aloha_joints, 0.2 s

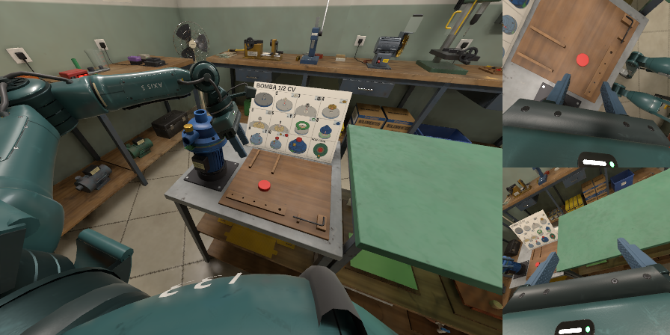R joints 104 121 -37 112 -63 93 10, 214 -502 483, 86 4 -50, -3 -99 -14, 110. L joints 102 55 -97 100 -70 71 -32, 491 196 200, 11 -40 -91, -96 -28 1, 57. Torso joints 323. Base. Head 20 42. Camera 107 29 497, 69 26 -68, 35 -94 0
[1.779, 0.967, -1.684, 1.738, -1.220, 1.244, -0.553, 0.52, 1.822, 2.105, -0.644, 1.946, -1.107, 1.618, 0.176, 1.00, 0.323, 0.000, 0.000, 0.000, 0.355, 0.741]

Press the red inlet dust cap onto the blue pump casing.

[1.725, 1.000, -1.735, 1.894, -1.447, 0.965, -0.108, 0.55, 1.822, 2.104, -0.643, 1.946, -1.107, 1.618, 0.176, 1.00, 0.323, 0.000, 0.000, 0.000, 0.353, 0.741]
